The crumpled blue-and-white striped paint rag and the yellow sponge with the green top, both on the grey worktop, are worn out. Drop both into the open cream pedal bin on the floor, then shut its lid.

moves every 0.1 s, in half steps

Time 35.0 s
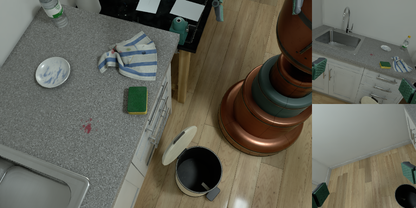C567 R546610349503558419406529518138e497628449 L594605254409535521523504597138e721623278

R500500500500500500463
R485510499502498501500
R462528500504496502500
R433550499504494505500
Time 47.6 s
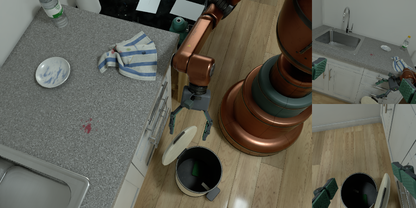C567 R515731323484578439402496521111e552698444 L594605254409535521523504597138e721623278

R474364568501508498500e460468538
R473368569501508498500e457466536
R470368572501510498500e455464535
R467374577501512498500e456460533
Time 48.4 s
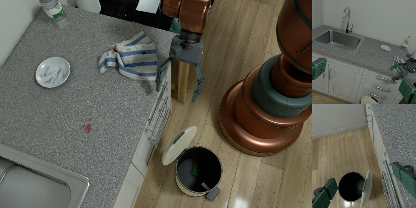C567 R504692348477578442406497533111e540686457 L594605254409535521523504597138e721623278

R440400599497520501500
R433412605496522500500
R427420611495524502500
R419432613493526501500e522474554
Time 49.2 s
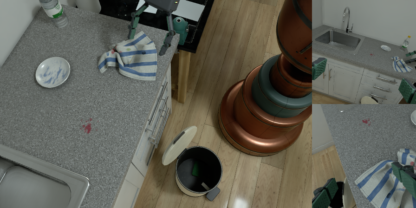C567 R480672383461574445418499557111e544677473 L594605254409535521523504597138e721623278

R418494606491528504500
R429500589494524503500e536508517
R444504570494520503500
R464504544496514503500
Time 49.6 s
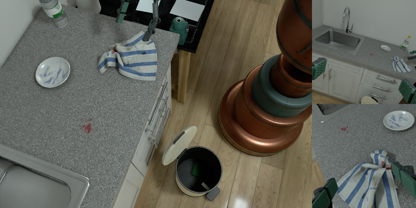C567 R469671396453571447425500566111e550677477 L594605254409535521523504597138e721623278

hold
R493500510
hold
hold
hold
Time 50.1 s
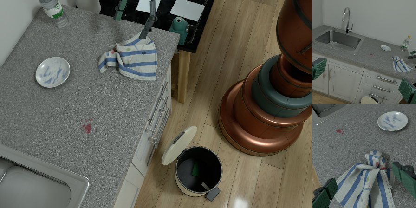C567 R467672398452571448427500568111e552678477 L594605254409535521523504597138e721623278

R496528498500500500493
R493558496
R486596493
R480618490
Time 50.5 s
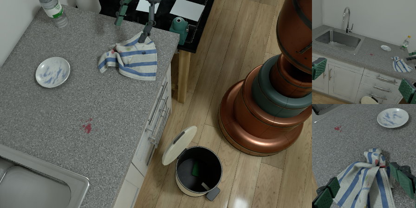C567 R466679398452571448427500568104e555681476 L594605254409535521523504597138e721623278

R478620486e547546466
R479610485e539542464
R483584485
R487562486
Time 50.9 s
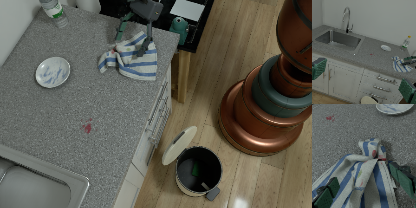C567 R462696396452571448427500568104e562687471 L594605254409535521523504597138e721623278

R491536491
R496518495
hold
R500502500500500500460
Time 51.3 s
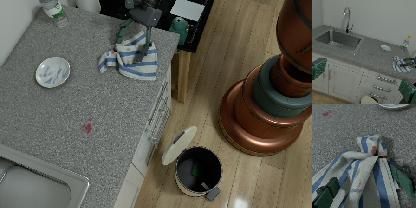C567 R461701395452571448427500568104e562688469 L594605254409535521523504597138e721623278

R502500501500500500460
R500500500500500500460
R500500500500500500460
R500500500500500500460
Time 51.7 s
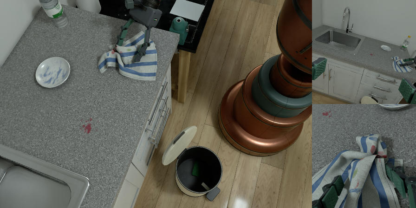C567 R461701395452571448427500568084e562688469 L594605254409535521523504597138e721623278

R500498500500500500460
R502498501500500500460
R502498501500500500460
R502500501500500500490
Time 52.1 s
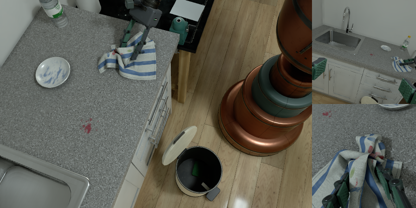C567 R461701395452571448427500568048e562688469 L594605254409535521523504597138e721623278

R500500500500500500490
R500500500500500500490
R500500500500500500490
R500500500500500500490
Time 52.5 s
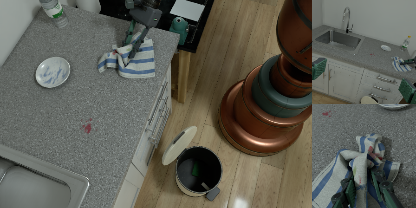C567 R461701395452571448427500568029e562688469 L594605254409535521523504597138e721623278

R500500500500500500490
R500500500500500500490
R500498500500500500490
R500498500500500500492
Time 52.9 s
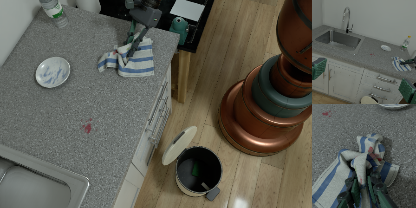C567 R461701395452571448427500568012e562688469 L594605254409535521523504597138e721623278

R500498500500500500494
hold
hold
hold
hold
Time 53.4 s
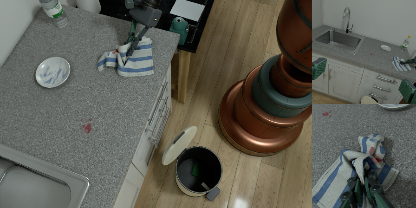C567 R461701395452571448427500568006e562688469 L594605254409535521523504597138e721623278

R502500501500500500490
hold
hold
hold
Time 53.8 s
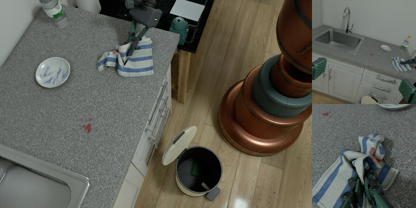C567 R462701395452571448427500568005e562688469 L594605254409535521523504597138e721623278

R500498500
R500478500
R501452498
R505420494
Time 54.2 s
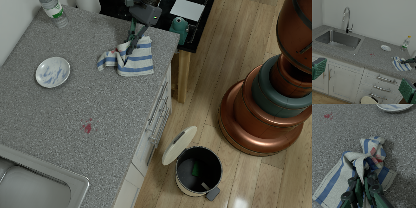C567 R462697394452571448427500568005e561688470 L594605254409535521523504597138e721623278

R511396488e445472510
R517380480e434468506
R523374469
R533374458
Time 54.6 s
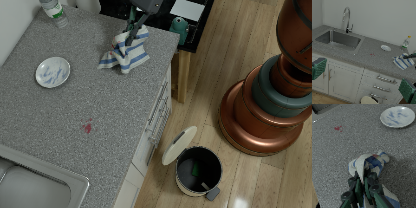C567 R464679391452571448427500568005e552683472 L594605254409535521523504597138e721623278

R539380450
R543392448
R540410453
R528440467
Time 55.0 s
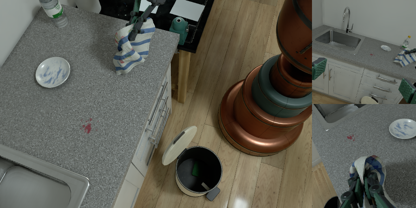C567 R470662383452571449427500568005e539676470 L594605254409535521523504597138e721623278

R516466481
hold
hold
hold
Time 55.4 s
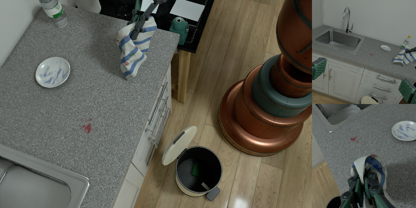C567 R472660382452571448427500568005e535674469 L594605254409535521523504597138e721623278

R500500500
hold
hold
hold
